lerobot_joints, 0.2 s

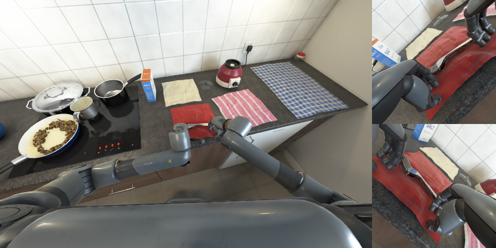R joints 1 47 -36 121 17 -56 33, 487 -170 917, 3 1 -100, 94 34 3, 19, tips 17 29 124, 25 65 125, 6 65 125, -14 65 121. L joints 25 30 -70 113 -6 -84 83, 458 1 917, 4 -1 -100, -100 -5 -4, 15, tips 17 -33 122, 25 -64 124, 6 -66 125, -14 -64 121. Torso joints 776. Base. Head -2 55. Camera 122 -2 1520, 57 -2 -82, -3 -100 0
{"right_j1.pos": 1.5, "right_j2.pos": 46.7, "right_j3.pos": -36.3, "right_j4.pos": 121.3, "right_j5.pos": 17.0, "right_j6.pos": -56.3, "right_j7.pos": 33.3, "right_grip.pos": 20, "right_thumb_x.pos": 16.9, "right_thumb_y.pos": 28.9, "right_thumb_z.pos": 123.7, "right_index_x.pos": 25.1, "right_index_y.pos": 64.9, "right_index_z.pos": 124.8, "right_middle_x.pos": 5.6, "right_middle_y.pos": 64.9, "right_middle_z.pos": 124.6, "right_ring_x.pos": -14.2, "right_ring_y.pos": 65.0, "right_ring_z.pos": 121.0, "left_j1.pos": 25.5, "left_j2.pos": 30.1, "left_j3.pos": -70.0, "left_j4.pos": 112.8, "left_j5.pos": -5.6, "left_j6.pos": -84.4, "left_j7.pos": 82.8, "left_grip.pos": 16, "left_thumb_x.pos": 17.3, "left_thumb_y.pos": -32.9, "left_thumb_z.pos": 122.4, "left_index_x.pos": 25.1, "left_index_y.pos": -64.1, "left_index_z.pos": 124.2, "left_middle_x.pos": 5.6, "left_middle_y.pos": -65.6, "left_middle_z.pos": 124.6, "left_ring_x.pos": -14.1, "left_ring_y.pos": -63.8, "left_ring_z.pos": 120.8, "t1.pos": 776.3, "forward.pos": 0.0, "left.pos": 0.0, "turn_left.pos": 0.0, "pan.pos": -1.9, "tilt.pos": 55.1}

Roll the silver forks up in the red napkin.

{"right_j1.pos": 1.5, "right_j2.pos": 46.5, "right_j3.pos": -36.5, "right_j4.pos": 120.9, "right_j5.pos": 16.9, "right_j6.pos": -56.1, "right_j7.pos": 33.2, "right_grip.pos": 8, "right_thumb_x.pos": 17.9, "right_thumb_y.pos": 38.9, "right_thumb_z.pos": 121.7, "right_index_x.pos": 25.1, "right_index_y.pos": 58.9, "right_index_z.pos": 123.8, "right_middle_x.pos": 5.6, "right_middle_y.pos": 61.9, "right_middle_z.pos": 123.6, "right_ring_x.pos": -13.2, "right_ring_y.pos": 59.4, "right_ring_z.pos": 121.0, "left_j1.pos": 25.6, "left_j2.pos": 30.0, "left_j3.pos": -69.9, "left_j4.pos": 112.5, "left_j5.pos": -5.4, "left_j6.pos": -84.3, "left_j7.pos": 82.6, "left_grip.pos": 12, "left_thumb_x.pos": 17.3, "left_thumb_y.pos": -37.9, "left_thumb_z.pos": 121.4, "left_index_x.pos": 25.1, "left_index_y.pos": -61.1, "left_index_z.pos": 123.2, "left_middle_x.pos": 5.6, "left_middle_y.pos": -63.6, "left_middle_z.pos": 123.6, "left_ring_x.pos": -14.1, "left_ring_y.pos": -59.8, "left_ring_z.pos": 120.8, "t1.pos": 776.1, "forward.pos": -0.1, "left.pos": 0.0, "turn_left.pos": 0.0, "pan.pos": -1.9, "tilt.pos": 55.1}
